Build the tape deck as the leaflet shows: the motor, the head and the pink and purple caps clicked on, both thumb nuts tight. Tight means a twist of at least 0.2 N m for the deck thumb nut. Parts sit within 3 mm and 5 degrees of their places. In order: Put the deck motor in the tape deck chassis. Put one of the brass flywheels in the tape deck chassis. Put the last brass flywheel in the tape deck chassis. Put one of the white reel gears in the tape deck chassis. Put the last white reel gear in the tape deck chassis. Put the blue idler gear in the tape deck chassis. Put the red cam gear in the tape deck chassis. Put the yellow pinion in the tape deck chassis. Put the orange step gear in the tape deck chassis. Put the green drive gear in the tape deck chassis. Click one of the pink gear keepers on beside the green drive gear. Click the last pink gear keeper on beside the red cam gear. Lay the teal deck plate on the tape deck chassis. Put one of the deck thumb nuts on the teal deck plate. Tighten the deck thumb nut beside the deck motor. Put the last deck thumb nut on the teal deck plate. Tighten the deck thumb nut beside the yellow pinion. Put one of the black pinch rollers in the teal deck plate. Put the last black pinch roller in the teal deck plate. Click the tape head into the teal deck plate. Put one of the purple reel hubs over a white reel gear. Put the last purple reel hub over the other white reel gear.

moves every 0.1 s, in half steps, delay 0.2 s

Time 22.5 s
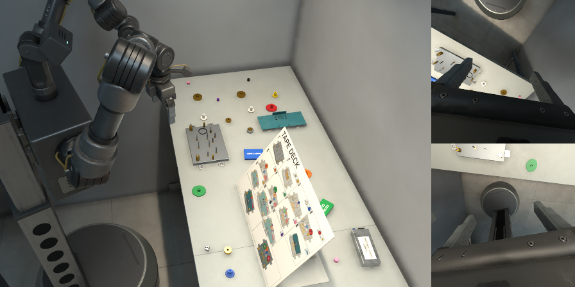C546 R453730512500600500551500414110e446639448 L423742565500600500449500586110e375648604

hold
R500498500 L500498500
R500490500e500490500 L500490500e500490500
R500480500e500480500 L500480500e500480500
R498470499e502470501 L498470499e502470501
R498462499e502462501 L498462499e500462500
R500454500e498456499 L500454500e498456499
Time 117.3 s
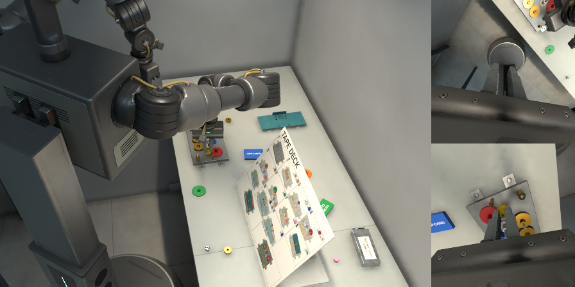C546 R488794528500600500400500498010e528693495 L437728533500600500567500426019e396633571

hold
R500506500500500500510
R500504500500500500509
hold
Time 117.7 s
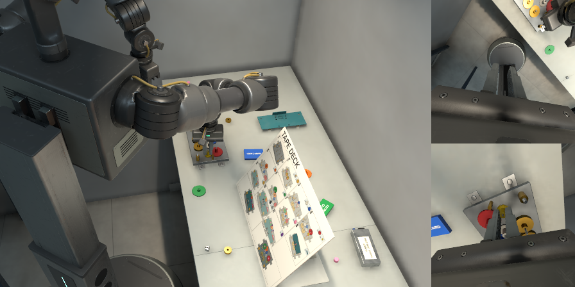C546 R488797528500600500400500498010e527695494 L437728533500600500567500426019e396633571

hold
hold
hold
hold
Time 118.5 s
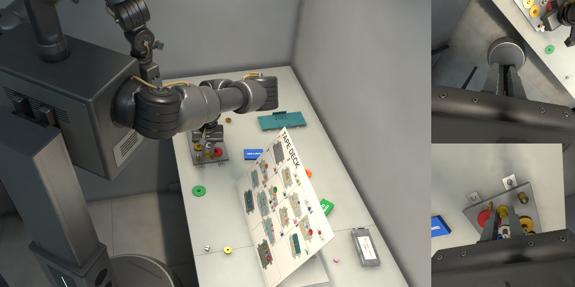C546 R488798528500600500400500498019e527696494 L437728533500600500567500426019e396633571

R526432497500496500500e528450491
R553436492500494500500
R584466491500488500500
R609500490500486500500
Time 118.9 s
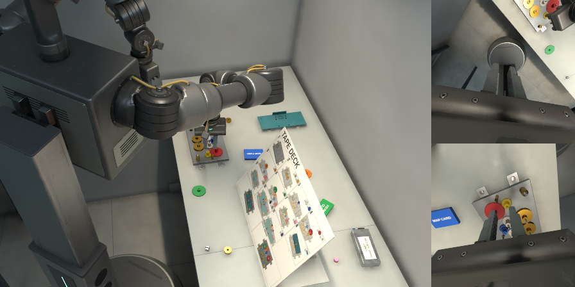C546 R492787528500600500400500496024e530689494 L437728533500600500567500426019e396633571

R621516489
R620516491
R619512493498508499500
R619508493498520499500
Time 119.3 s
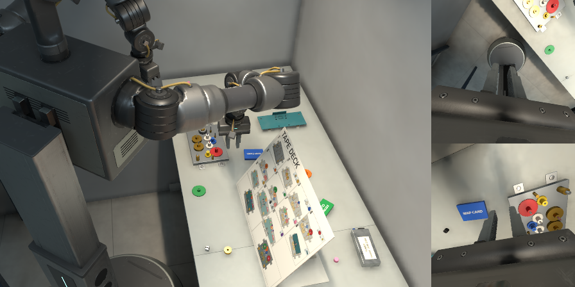C546 R517787526500600500401500489024e541683481 L437728533500600500567500426019e396633571

R619502493500530500500
R622500492500536500500
R621502485501530498500
R619506475501520498500
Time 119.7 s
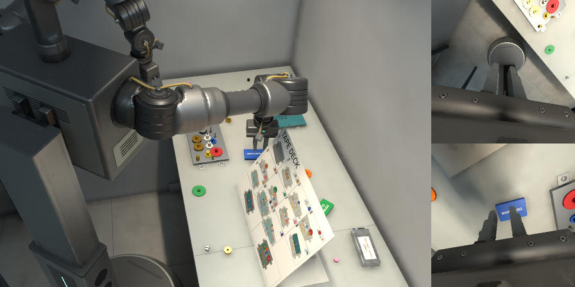C546 R539788524500600499400500505024e544683476 L437728533500600500567500426019e396633571

R613510463501504498500
R607512454501490498500
R591514448500480500500
R576514452500476500500
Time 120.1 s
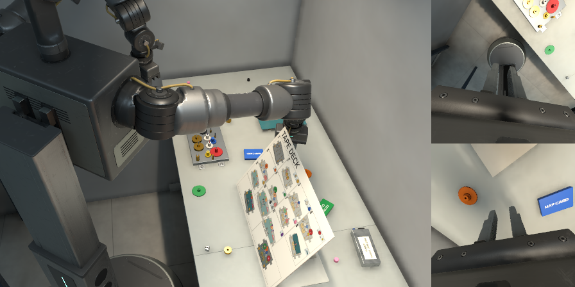C546 R564789518500600500401500515024e545683472 L437728533500600500567500426019e396633571

R550512466501480498500
R530506479501488498500
R513502491500494500500
R503500499
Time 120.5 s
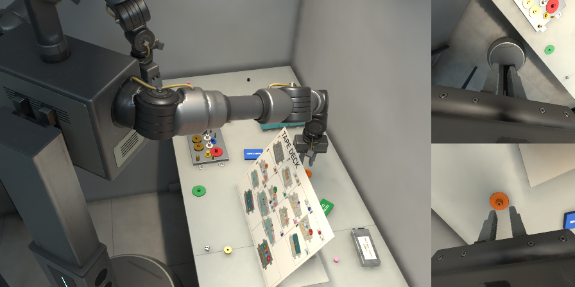C546 R578792509500600500400500500024e546686470 L437728533500600500567500426019e396633571

hold
hold
R500524500
R501546498
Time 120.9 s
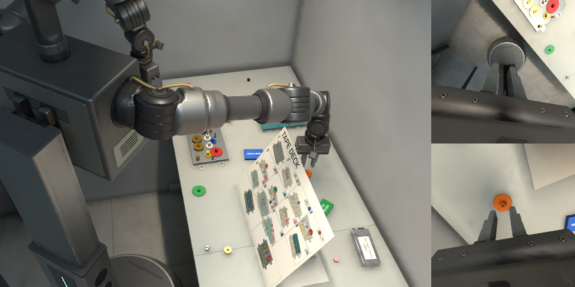C546 R579792509500600500400500499024e546686471 L437728533500600500567500426019e396633571

R499546497
R499530502
R499514502
hold
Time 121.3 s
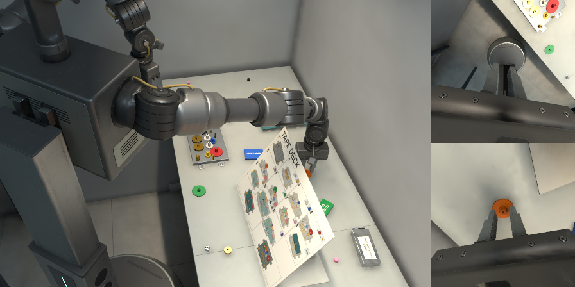C546 R579800509499600500400499499024e541693474 L437728533500600500567500426019e396633571

hold
R498500499501500498476
hold
R500500500500500500500
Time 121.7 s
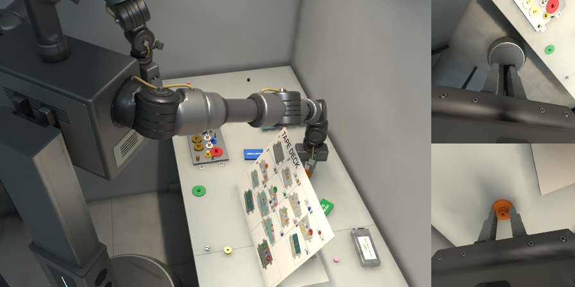C546 R579801509500600500400500499024e541694474 L437728533500600500567500426019e396633571

hold
hold
hold
R500474500
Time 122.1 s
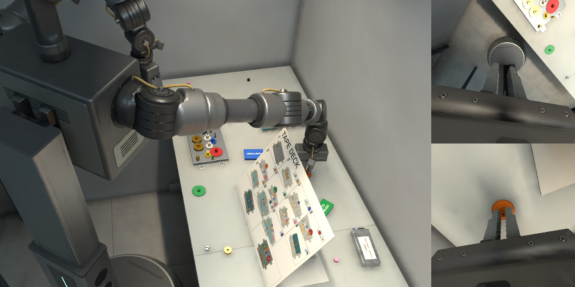C546 R579801509500600500400500499011e541694474 L437728533500600500567500426019e396633571

R496450503500502500500
R474440517500512500500e527442482
R444448533500522500500
R419468550500524500500
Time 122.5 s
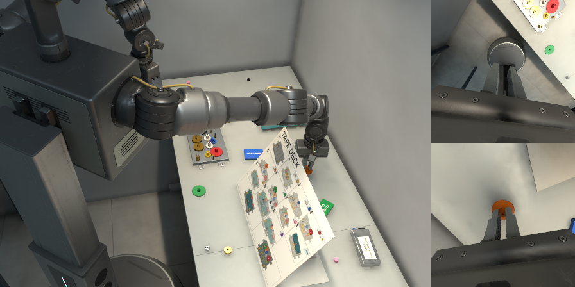C546 R577793510500600500400500502011e545686471 L437728533500600500567500426019e396633571

R402492557499518502500
R394502558499500502500
R392500555500482500500
R393496553500474500500
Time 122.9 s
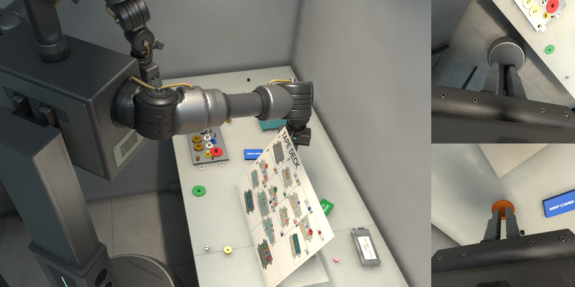C546 R558789521500600500401500513011e545683474 L437728533500600500567500426019e396633571

R393494553500472500500
R393492553500474500500
R393494553499476502500
R393494553499482502500
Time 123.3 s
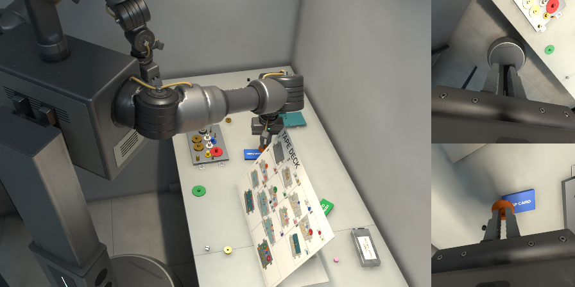C546 R538789531501600500400501496011e542683480 L437728533500600500567500426019e396633571

R394494554500490500500
R394494555500500500500
R397494553500508500500e443504564
R406494548500514500500
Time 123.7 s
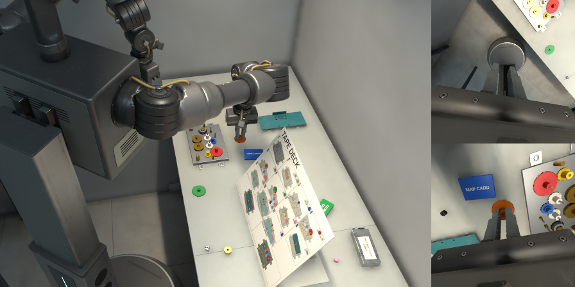C546 R513787544500600500401500486011e530685496 L437728533500600500567500426019e396633571

R421494540500516500500
R447496528500514500500
R468498516500510500500
R488500507
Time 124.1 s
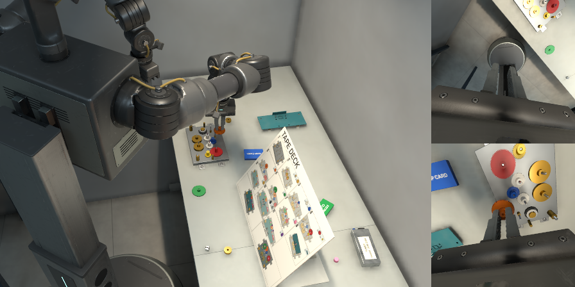C546 R497786552500600500400500496011e520686506 L437728533500600500567500426019e396633571

R496500503
hold
hold
R500502500
R500506500
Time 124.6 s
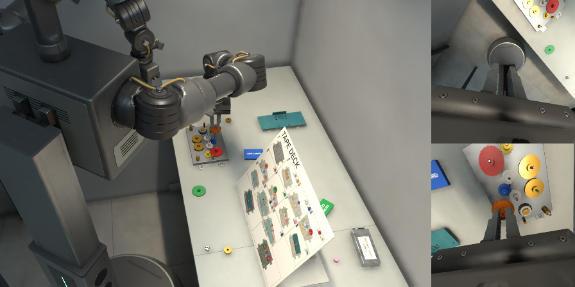C546 R495786553500600500400500498011e519686507 L437728533500600500567500426019e396633571

R498512499
R498518499
R500520500
R500522500
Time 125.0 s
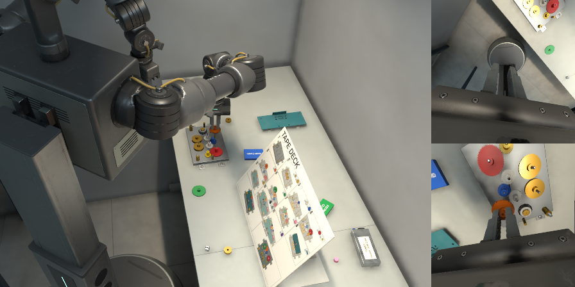C546 R495789553500600500400500498011e518688507 L437728533500600500567500426019e396633571

R500516500
R500512500
R500508500
R498506499
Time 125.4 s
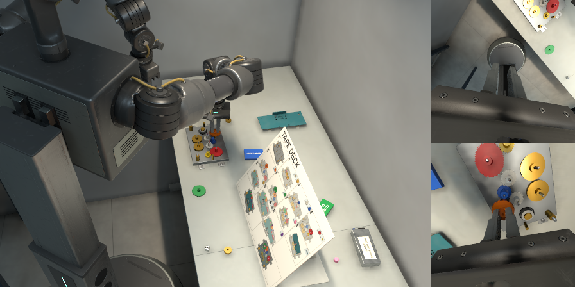C546 R495792554500600500400500498011e516690507 L437728533500600500567500426019e396633571

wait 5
R499500497
hold
hold
R499510497
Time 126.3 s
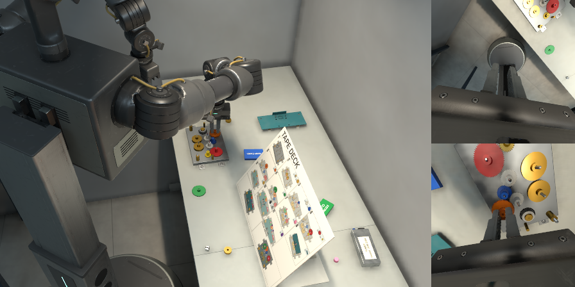C546 R495793554500600500400500498011e516691507 L437728533500600500567500426019e396633571

R499518497
R499520497
R499514497
R499508497
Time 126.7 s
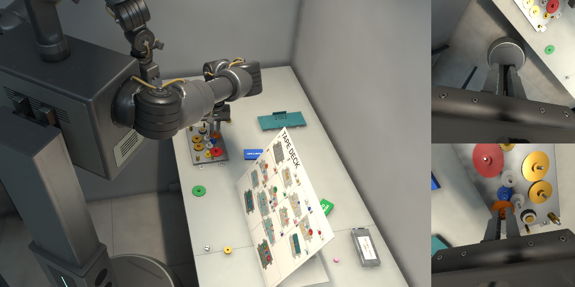C546 R495795554500600500400500498011e516692507 L437728533500600500567500426019e396633571

R499506497500500500510
R499504497500500500508
hold
hold
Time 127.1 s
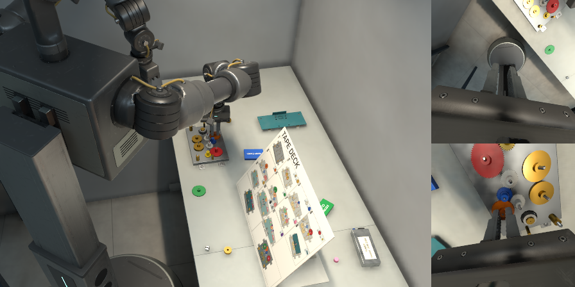C546 R495796553500600500400501498018e515693507 L437728533500600500567500426019e396633571

hold
hold
hold
hold
hold
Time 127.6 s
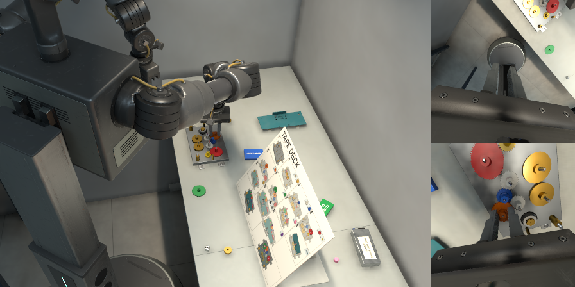C546 R495797553500600500400500498019e515693507 L437728533500600500567500426019e396633571

hold
hold
R501500503
hold
R500500500
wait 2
R500476500
R500450496500500500505
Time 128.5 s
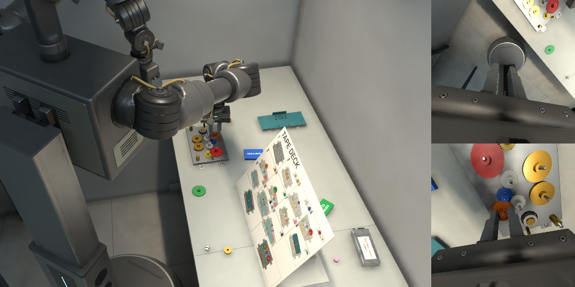C546 R495797553500600500400500498019e515693507 L437728533500600500567500426019e396633571

R494436475
R487440445
R481466415
R477498396
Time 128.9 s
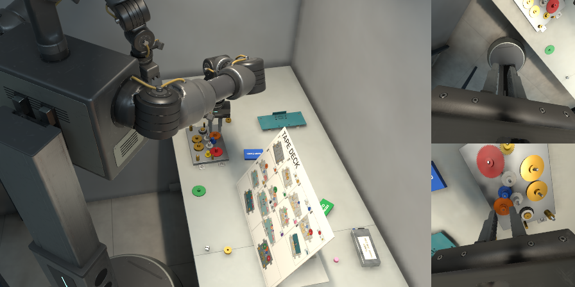C546 R494787550501600500400501498024e522686503 L437728533500600500567500426019e396633571

R475516386499502502500
R476518384
R475518386e529520454
R474518388
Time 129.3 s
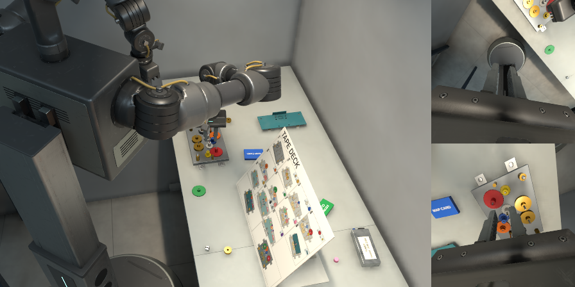C546 R490785531500600501400500499024e530688495 L437728533500600500567500426019e396633571

R473518385
R474518388
R479514401
R482512418
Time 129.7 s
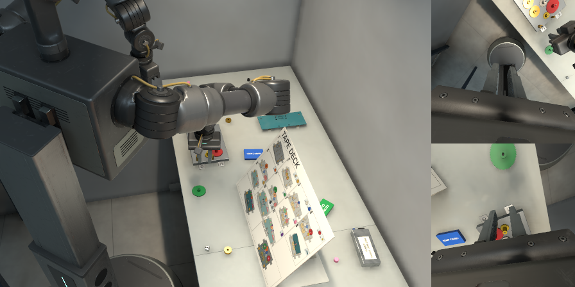C546 R484790505500600501400500499024e536695483 L437728533500600500567500426019e396633571

R487508443
R492506465
R495502487
R497502496
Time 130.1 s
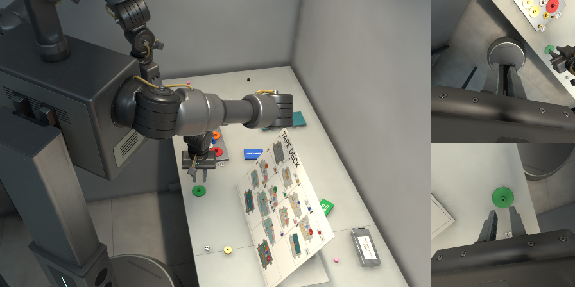C546 R481792490500600500400500499024e537699478 L437728533500600500567500426019e396633571

hold
R500500500
R500504500
R500526500
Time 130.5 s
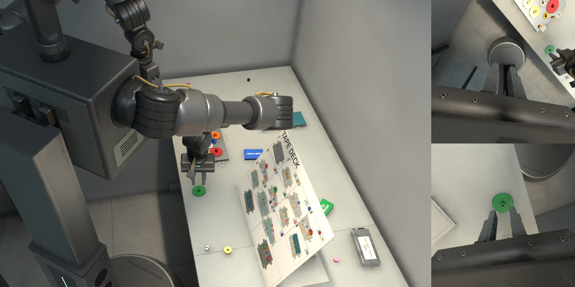C546 R480792488500600500400500499024e537700478 L437728533500600500567500426019e396633571

R501548498e494526486
R501550498
R502534501
R500518500
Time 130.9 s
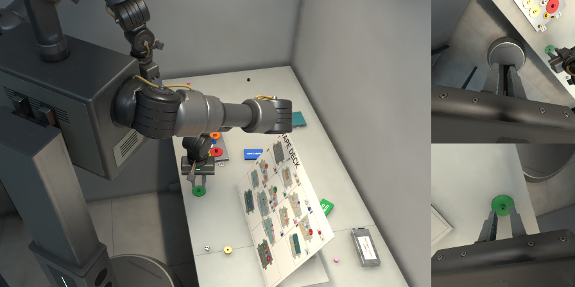C546 R480799488500600500400500499024e536704476 L437728533500600500567500426019e396633571

hold
hold
R500498500500500500476
hold
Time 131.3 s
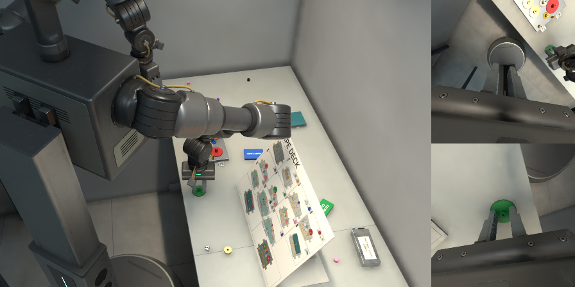C546 R480802488500600500400500499024e535706475 L437728533500600500567500426019e396633571

hold
hold
hold
hold
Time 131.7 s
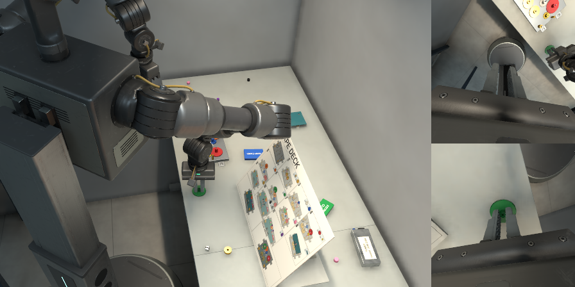C546 R480802488500600500400500499011e535706475 L437728533500600500567500426019e396633571

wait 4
R498500499
hold
hold
hold
R500474500
R499448506
R503434535
R508438566
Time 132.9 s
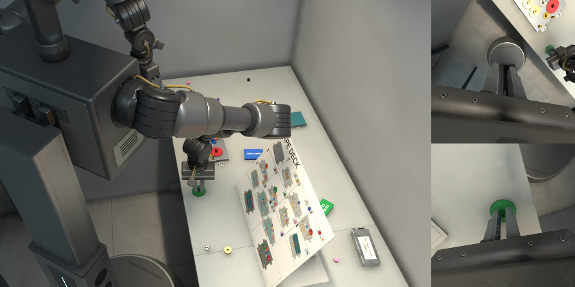C546 R480800488500600500400500499011e536705475 L437728533500600500567500426019e396633571

R513460597
R514484613
R515496621e474472554
R518498624
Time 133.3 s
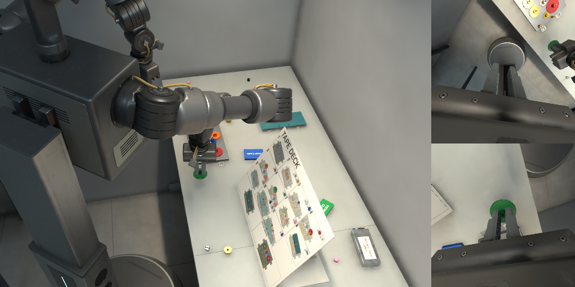C546 R482789500500600500400500499011e536695483 L437728533500600500567500426019e396633571

R517498621
R515496621
R516496623
R517498621
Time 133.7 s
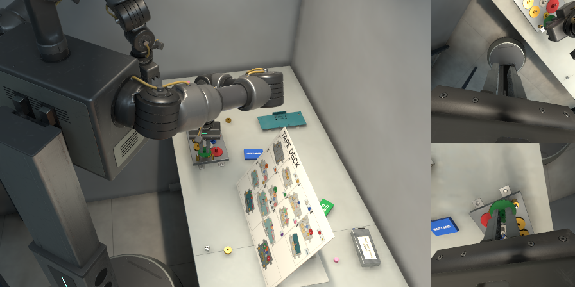C546 R486788529500600499400500499011e527690497 L437728533500600500567500426019e396633571

R516498610
R513496593
R509498564
R506498538
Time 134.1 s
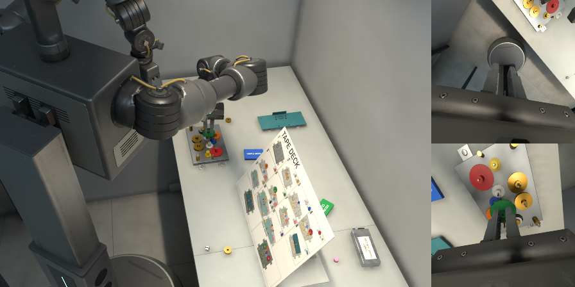C546 R489788550499600499400499499011e518689506 L437728533500600500567500426019e396633571

R503500517
hold
hold
hold
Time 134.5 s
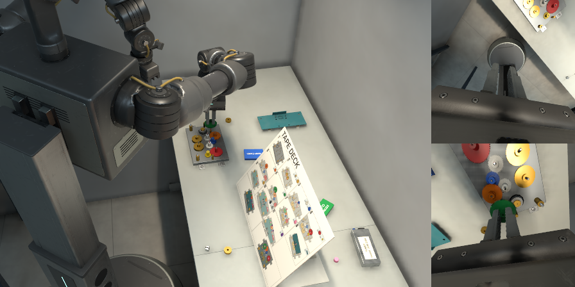C546 R490787560500600500400500499011e511688512 L437728533500600500567500426019e396633571

hold
hold
R501502498
R501506498500498500500
R501512498
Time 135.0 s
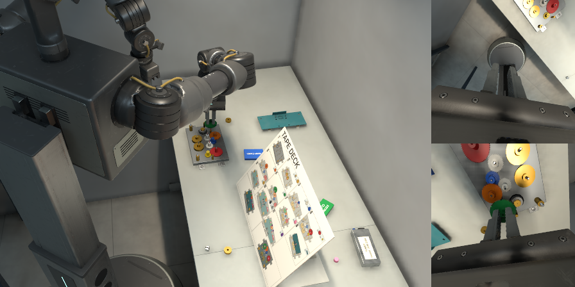C546 R490787560500600500400500499011e511688512 L437728533500600500567500426019e396633571

R500516500500500500500
R500516500
R498510499
R498508499
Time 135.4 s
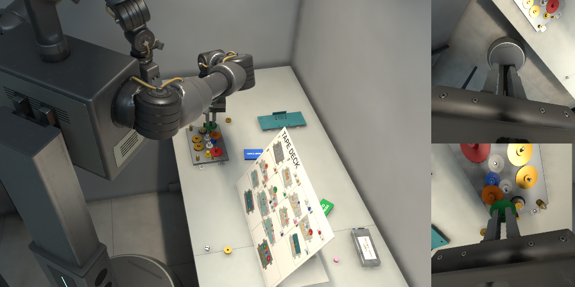C546 R491790560500600500400500498011e510690512 L437728533500600500567500426019e396633571

R500506500
hold
hold
R498500499
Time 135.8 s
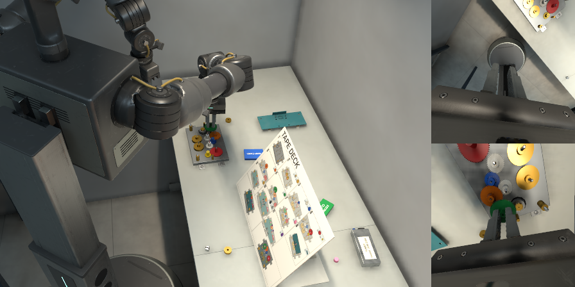C546 R491792560500600500400500499011e510691512 L437728533500600500567500426019e396633571

hold
R498502499
R501512498
R501524498
R498524499
R498516499
hold
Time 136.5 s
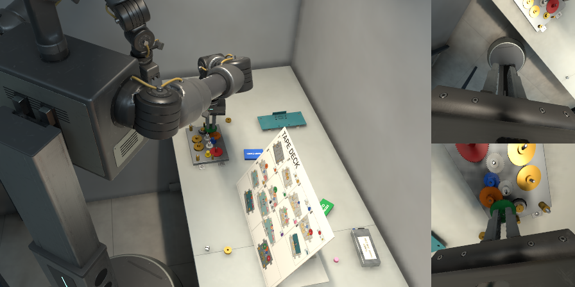C546 R491794560500600500400500498011e509693512 L437728533500600500567500426019e396633571

R501504498500500500510
R501504498500500500508
R501502498
hold
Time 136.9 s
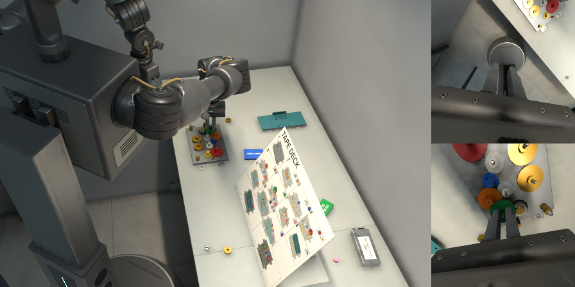C546 R490796560500600500400500498016e508694512 L437728533500600500567500426019e396633571

hold
hold
hold
hold
R500472500
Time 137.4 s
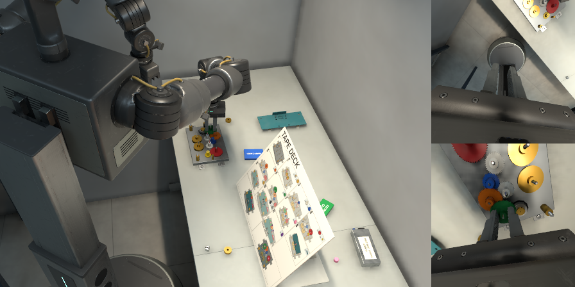C546 R491796560500600500400500498019e508694512 L437728533500600500567500426019e396633571

R505444498500502500507
R533430487500512500500
R565436471500524500500
R597454460500534500500
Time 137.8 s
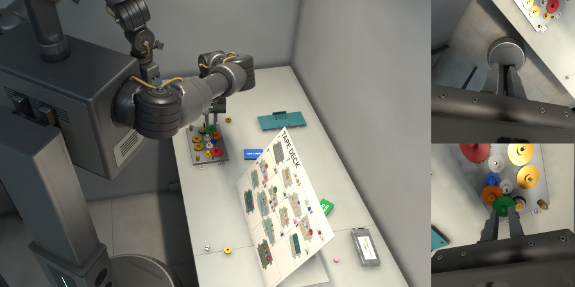C546 R493787559500600500400500502026e514688510 L437728533500600500567500426019e396633571

R613480450499538502500
R618496444499538502500
R616500438500534500500
R610498433498530499500e559488428
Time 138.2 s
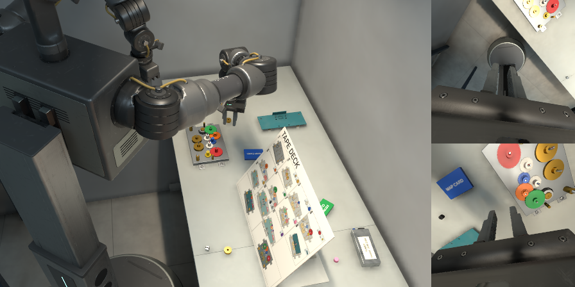C546 R515781549500600500404500527026e530684497 L437728533500600500567500426019e396633571

R608498428498526499500e553486430
R606500427500524500500
R605502424500522500500
R603502423500522500500
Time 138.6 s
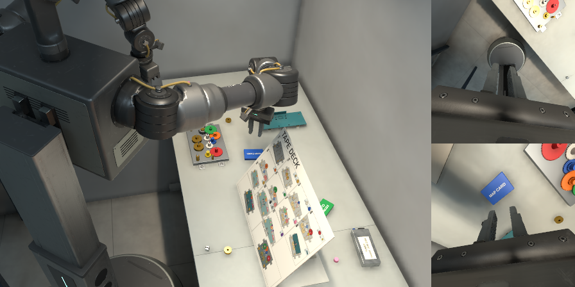C546 R538781535500600500411500546026e541682482 L437728533500600500567500426019e396633571

R602502421500522500500
R599504414500520500500
R592504406500516500500
R582506399500512500500
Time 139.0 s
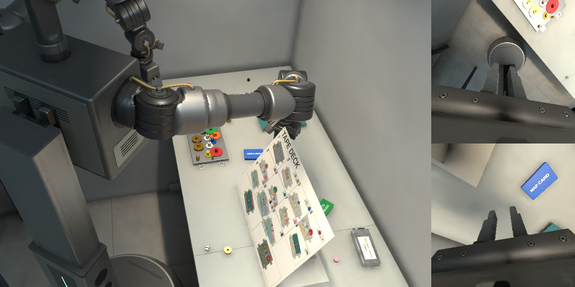C546 R560782518500600500420500559026e548681466 L437728533500600500567500426019e396633571

R574508396501510498500
R564508389501508498500
R556510383
R545512379
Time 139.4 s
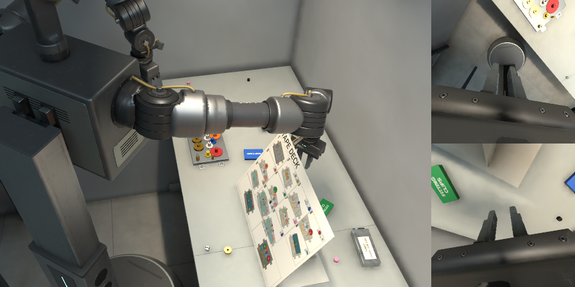C546 R574783499500600500424500565026e552680454 L437728533500600500567500426019e396633571

R536512375
R525514374500496500500
R519514372500494500500e500484418
R516514375500492500500
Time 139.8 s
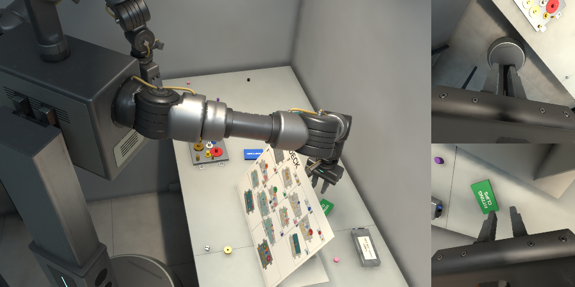C546 R583785473500600500424500565026e554679435 L437728533500600500567500426019e396633571

R515514376500492500500
R516516370498492499500
R516516375500492500500
R515514381500494500500
